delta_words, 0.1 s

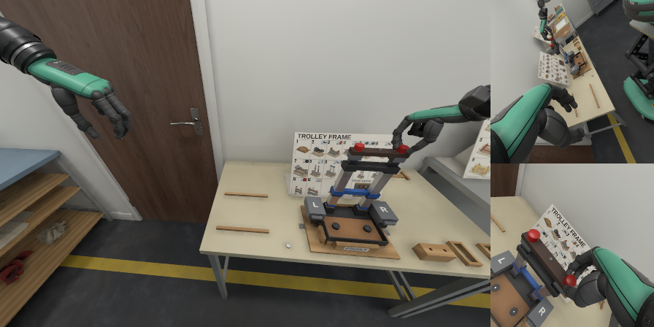R 452 255 392, -1 100 0, -25 0 97, 15, tips 15 33 124, 24 63 125, 6 63 125, -10 40 62, -21 40 55. L -300 163 319, 0 100 0, -100 0 -8, 38, tips 15 -20 125, 24 -73 125, 7 -74 126, -10 -40 66, -21 -39 60. Base. Head 5 35. Camera 1374, 0 62 78, 100 1 0

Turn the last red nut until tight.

R up 2 near 1 cw 3 close 15t504528488i498484494m500486494r500500497l501500499 L right 0t500501500r500500499l500500500 B500500500
